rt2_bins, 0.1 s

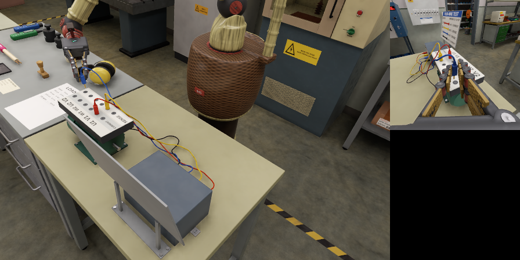R 681 -175 236, 42 87 -26, 90 -43 0, 14. Camera 1095 699 757, -60 -47 -65, -67 74 7

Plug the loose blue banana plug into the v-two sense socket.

0 128 128 128 128 128 128 255
